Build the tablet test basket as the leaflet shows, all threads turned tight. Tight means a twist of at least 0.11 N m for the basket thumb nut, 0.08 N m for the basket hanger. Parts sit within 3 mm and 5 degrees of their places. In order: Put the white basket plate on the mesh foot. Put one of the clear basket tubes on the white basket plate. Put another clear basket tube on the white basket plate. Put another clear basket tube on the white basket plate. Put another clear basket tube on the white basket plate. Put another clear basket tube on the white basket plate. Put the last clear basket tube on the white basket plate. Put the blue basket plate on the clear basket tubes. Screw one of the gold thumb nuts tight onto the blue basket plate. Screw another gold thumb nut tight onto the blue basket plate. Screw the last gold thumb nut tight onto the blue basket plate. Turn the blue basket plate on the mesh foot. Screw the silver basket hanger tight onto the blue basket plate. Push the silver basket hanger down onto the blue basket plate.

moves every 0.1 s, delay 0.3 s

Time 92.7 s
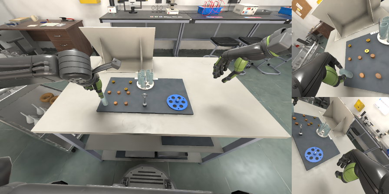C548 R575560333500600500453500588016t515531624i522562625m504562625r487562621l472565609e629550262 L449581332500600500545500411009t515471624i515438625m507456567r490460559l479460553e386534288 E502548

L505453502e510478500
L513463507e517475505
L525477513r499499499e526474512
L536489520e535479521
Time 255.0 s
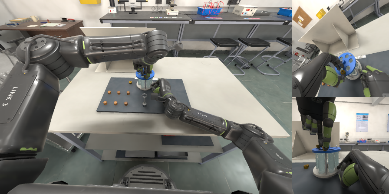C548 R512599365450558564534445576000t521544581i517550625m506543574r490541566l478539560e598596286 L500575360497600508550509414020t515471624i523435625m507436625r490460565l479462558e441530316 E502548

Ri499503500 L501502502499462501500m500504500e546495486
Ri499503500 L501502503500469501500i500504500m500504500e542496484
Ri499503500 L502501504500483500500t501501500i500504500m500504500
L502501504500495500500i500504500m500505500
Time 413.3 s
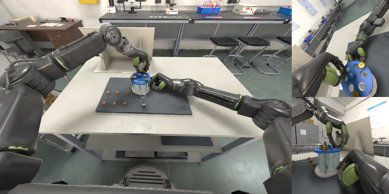C548 R506599365418558502464445575000t521544581i517549625m506543574r490541566l478539560e605570293 L495576370508600505415509448020t515471624i524436625m506435625r490460565l479461559e413548311 E502548

L501499499500462500500
L501499499500457500500
L502498500500464500500
L502498499500480499500t502500500
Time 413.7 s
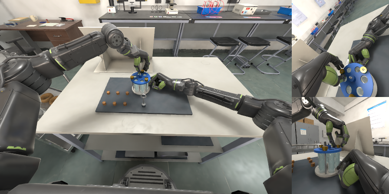C548 R506598365418558502464445575000t521544581i517549625m506543574r490541566l478539560e605570293 L495576370506600506430509429020t515471624i524436625m506435625r490460566l478461559e413545310 E502548

Ri500499500 Lt502500500
hold
hold
hold
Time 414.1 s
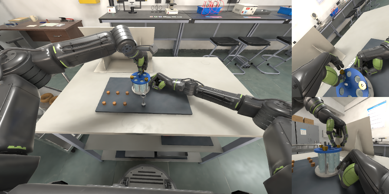C548 R506598365418558502464445575000t521544581i517549625m506543574r490541566l478539560e604570293 L496575371504600508465509407020t515471624i524436625m506435625r490460566l478461559e416539311 E502548

Ri500498499
L500500499
hold
Ri500496499 L500500499
hold
Ri500497499
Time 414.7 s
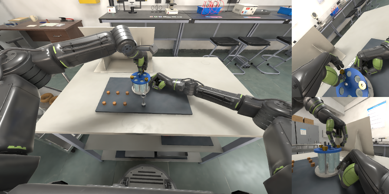C548 R506598365418558502464445575000t521544581i517549625m506543574r490541566l478539560e605570293 L496575370504600508465509407020t515471624i524436625m506435625r490460566l478461559e416539311 E502548

Lt500495500i500505500m500505500
hold
Lt500495500i500505500m500505500
Ri500497499 Lt500500499i500505500m500501500
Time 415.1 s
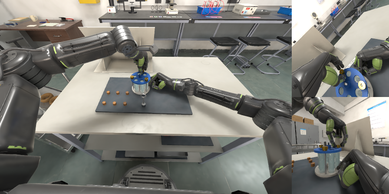C548 R506598365418558502464445575000t521544581i517549625m506543574r490541566l478539560e605570293 L496576370504600508465509407020t515471624i524436625m506435625r490460566l478461559e416539311 E502548

Ri500496499 Li500505500
Li500506500
Lt500495499i499502499m500504498
Lt501486496i498505497m499508497r500500498l501500498
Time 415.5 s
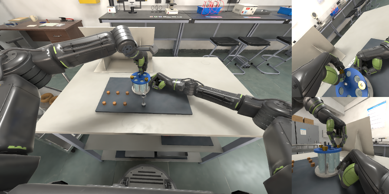C548 R506598365418558502464445575000t521544581i517549625m506543574r490541566l478539560e605570293 L496576370504600508465509407012t515468624i524442626m506439626r490460566l478461559e416539311 E502548

Ri500498499 Lt502477492i497509495m499511495r500500497
Lt502479493i498510496l501500497
Ri500499500 Lt502482494i499509497m500509496r500500497
Ri500498499 Lr500500497l500500498
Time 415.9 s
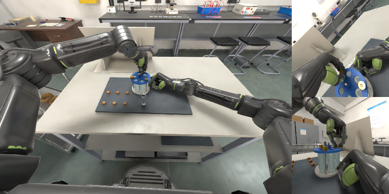C548 R506598365418558502464445575000t521544581i517548624m506543574r490541566l478539560e605570293 L496576370504600508465509407009t515466624i523444625m506441625r491460564l479461558e416539311 E502548

Ll500500498
Ri500499500 Lr499500497l500499498
hold
Lr500499497l500499498
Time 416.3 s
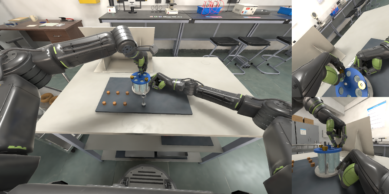C548 R506598365418558502464445575000t521544580i517547624m506543574r490541566l478539560e605570293 L496576370504600508465509407008t516465624i524444625m506441625r491460561l479461555e416539311 E502548

hold
hold
L500498500r499499499l500499498
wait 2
L499498500500511500500r500498499
L498498501500522500500
L497499501500526500500
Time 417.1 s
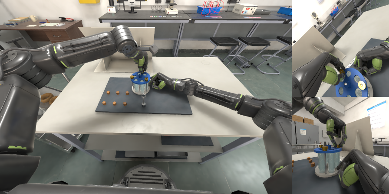C548 R506598365418558502464445575000t521544581i517548625m506543574r490541566l478539560e605570293 L496576370504600508465509407008t516466624i524444625m506441625r490459557l478459551e416539311 E502548

Ri500498499 L497499500501527500500t499480492i497511496m500509496
L497499500501527500500t499477491i497512495m500510495
L498499501500525499500t498475489i497513494m499512494
Ri499500500 L498499501500516499500
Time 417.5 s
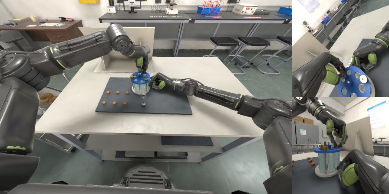C548 R506598365418558502464445575000t521544581i517548625m506543574r490541566l478539560e605570293 L496576370505600507443508418007t518465624i524444625m506442625r490457556l478458551e414542311 E502548

Lt495477490
Li496511495
Ri500498499
Lt496483493i497508497m501509496
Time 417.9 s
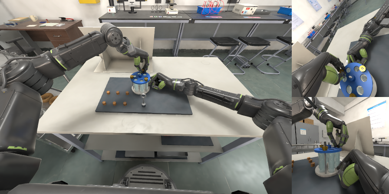C548 R506599365418558502464445575000t521544580i517548625m506543574r490541566l478539560e605570293 L496576370508600505419509442004t520463623i525446624m505442625r490457556l478458551e413546311 E502548

L498498500500500501500t498494498i500503499m501503499
Ri500497499 Lt500501500i501499500m500499500
Lt500503500i501498500m499497500
Ri500498499 L499499500t500505500i500496500m499496500
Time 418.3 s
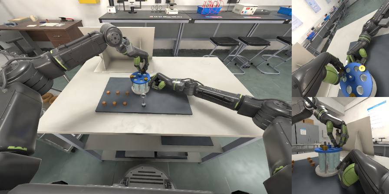C548 R506599365418558502464445575000t521544581i517548625m506543574r490541566l478539560e605570293 L496576370508600505419509442004t520463623i524445625m505442625r490457556l478458551e413547311 E502548

Ri500499499
Li500498499
Ri499500500 Lt499500500
Lt500499500
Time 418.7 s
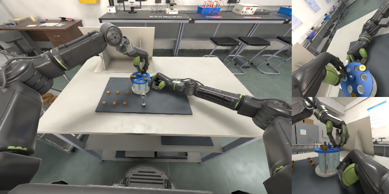C548 R506599365418558502464445575000t521544580i517548625m506543574r490541566l478539560e605570293 L495575371507600505419509442013t520467623i525441625m504438625r490457556l478458551e413546311 E502548

hold
Ri500498499
Ri500498499 Lt499501500i500497500r500501502l500501501
Ri500499499 Lt497502501i499497501m501499500r500503503l501502505
Ri500499499 Li499497501r500502506
Ri500500499 Lt497502501i499498501m502499500r500501504l500501503
L500499499500497500500t498501500l500500502
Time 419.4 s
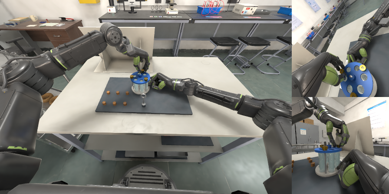C548 R506599365418558502464445575000t521544581i517548625m506543574r490541566l478539560e605570293 L495575371507600505419509442015t520468623i525439624m504437625r490457556l478459551e413546311 E502548

Ri499501500 L500499500500484500500r500500502l500500502e499490499
L500499501500471500500t499494500i500505500m500505500r500500505l501500504
Ri499502500 L501499500500464500500t499495500
Ri499502500 L501499499500465500500t499495500i500505500m500505500
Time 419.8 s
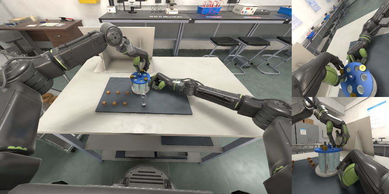C548 R506599365418558502464445575000t521544580i517548625m506543574r490541566l478539560e605570293 L495575371507600505420509441019t516470625i524436625m506436625r490459561l478461556e413546311 E502548

Ri499502500 L501499499501477500500t500501500i500506500m500505500
Ri499502500 Li499501500m500505500
Ri499503500 Lt502492498i499503499m500502499
Ri499503500 Lt503478493i498508497m500507496r500500497l500500498
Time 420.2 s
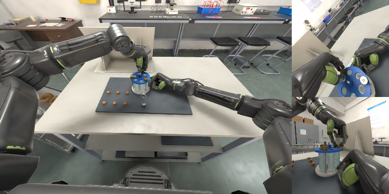C548 R506599365418558502464445575000t521544580i517549625m506543574r490541566l478539560e605570293 L495576371504600507455509411012t514468625i524440626m506440625r490459566l479461559e415540311 E502548

Lt503472489i498512495m499509494
Ri499504500 Lt503474490m499510495r500500497l501500497
Li497513495m499511495r500500497
Lt503475490r500500497l501499498
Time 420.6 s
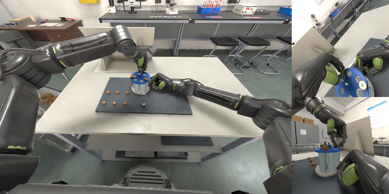C548 R506599365418558502464445575000t521544580i517549625m506543574r490541566l478539560e605570293 L495576371503600508462509408009t515467625i524442626m506443625r490459566l479461559e416540311 E502548

L500499500500502500500t503474489i497513495m500511495r500500497l500500498
Ri499504500 L500499500500513500500t503473488i497514494r500500497l500500498
L500499500499524500500t503472488m500511494l500500498
L500499499500529500500t502472488i497515494r500499497l500499498e493508498
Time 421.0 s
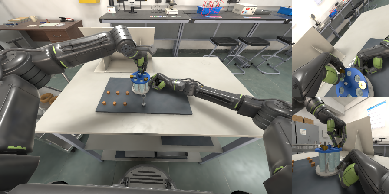C548 R506599365418558502464446575000t521544581i517550625m506543574r490541566l478539560e605570293 L495576371503600508462509408007t515465624i524442625m505444625r490459562l479460556e416540311 E502548

Ri499504501 L500499499500529499500l500499498
L500499499500518499500t499470486i497519492m499513493l500499498
Ri498505501 L501499498500507499500t499469485i496520492r499499498
Ri498506501 Ll500499499
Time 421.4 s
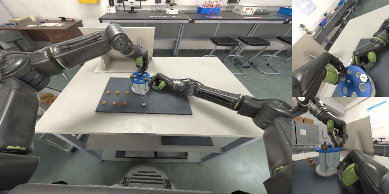C548 R506599365418558502464446576000t521544581i517550625m506543574r490541566l478539560e605570293 L496576371505600507437508423007t517464624i524441626m506444625r490459559l479460553e414542310 E502548

Lt502469485i495517493m501513493r500499499
Li496516493r500499500
Lt501478491i497511495m502509495r500500501l500501501
Lt499495497i499502498m501500498r500501506l501502505
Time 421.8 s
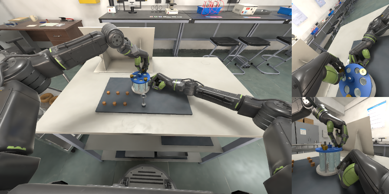C548 R506599365418558502464446576000t521544581i517551625m506543574r490541566l478539560e605570293 L496576371507600505426509434004t517463624i524442626m504444625r490458556l478459551e413544310 E502548

Lt497507500i500496499m501493500
Lt497509501i499496500m501492501r500501504l501501506
Lt497509501i499496500m501492501r500502504l500501504
Ri499504501 L499499499t499505501i498497500m501496501
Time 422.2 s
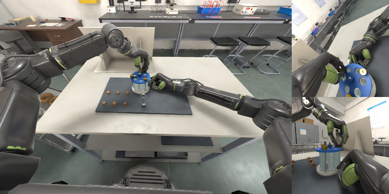C548 R506599364418558502464446576000t521544581i517551625m506543574r490541566l478539560e605570293 L496576371507600506426509434006t518463624i525440626m505442625r490458558l478459553e413544310 E502548

Ri499503500 Lt500501500i499499500m501500500r500500502
Ri499503500 Lt500499500r500499502
hold
Ri499502500
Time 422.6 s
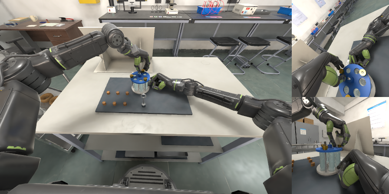C548 R506599365418558502464446576000t521544581i517551626m506543574r490541566l478539560e605570293 L496576371507600506425509434022t515472624i524435625m506434625r490461564l478461559e413544311 E502548

Ri499502500
Ri499502500
Ri499502500
Ri499502500
Ri499502500 L500497499
R499505499i499502500 L500482499
Ri499502500 L500468497500499501500t500506500i500494500m500494500
R500506499 L500473482499493502500t500508500i500492500m500492500
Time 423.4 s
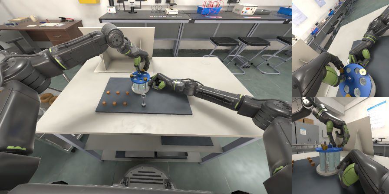C548 R506599365418558502464445576000t521544581i517551625m506543574r490541566l478539560e605570293 L496576371507600505426509434021t515471624i523435625m507435625r490460566l478461559e413544310 E502548

L502487466497487502500e492480493
Ri499502500 L502495456495483502500
Ri499502500 L502497453495481503500
Ri499502500 L502499452495480503500
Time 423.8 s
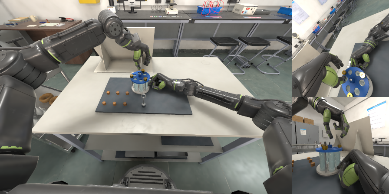C548 R506599365418557502464445575000t521544581i517551625m506543574r490541566l478539560e605570293 L496566366505600505430507429033t515477624i523429625m507429625r490460566l478461559e413539310 E502548

Ri499502500 L503499453495481503500
Ri499502500 L503499453494481503500e510479498
Ri499502500 L503501455494481503500e513479499
Ri499502500 L502511467496487502500e511490501
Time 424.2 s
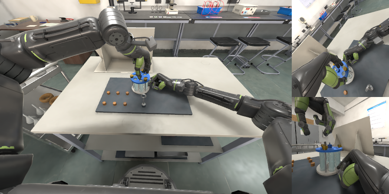C548 R506599365418558502464445575000t521544581i517551625m506543574r490541566l478539560e605571293 L497566346501600499452499412037t515479624i523427625m507427625r490460566l478461559e411532307 E502548

L501521481497493502500
L500517491498497501500
hold
hold
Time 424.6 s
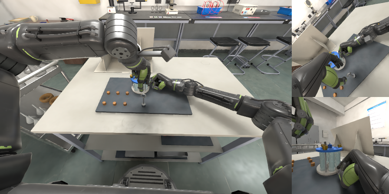C548 R506599365418557502464445575000t521544581i517551625m506543574r490541566l478539560e604571293 L497569330498600493474493404037t515479624i523427625m507427625r490460566l478461559e414525307 E502548

hold
L498503501
L498509502
L498523502
L499535501
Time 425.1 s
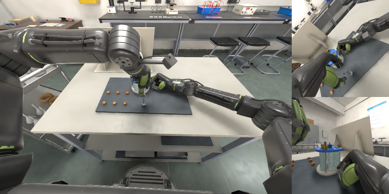C548 R506599365418558502464445575000t521544581i517551625m506543574r490541566l478539560e604571293 L498572329498600492475491404037t515479624i523427625m507427625r490460566l478461559e416526308 E502548

L499541499
L499541499t500496500i500504500m500504500
L499534499t501494499i500502499m500503499e502517504
L500523499t500495500i500504500m500505500e500509502
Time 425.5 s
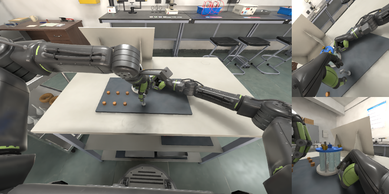C548 R506599365418558502464445575000t521544581i517551625m506543574r490541566l478539560e604571293 L497584330498600491475491404037t515479624i523427625m507427625r490460566l478461559e415531309 E502548

L500511499t500496500i500504500m500505500
L500503499
Lt500497500i500505500m500505500
Ri499501500 Lt500497500i500504500m500505500
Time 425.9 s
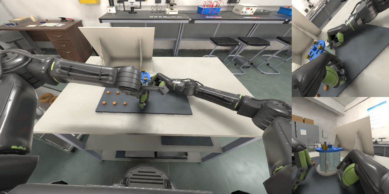C548 R506599365418557502464445575000t521544581i517551625m506543574r490541566l478539560e605570293 L497597329498600492475491404028t515474624i523431625m507431625r490460566l478461559e415538311 E502548

Lt500497500i500505500m500505500
Lt500497500i500505500m500505500
Lt500496500i500505500m500505500
Lt500501500i500505500m500503500
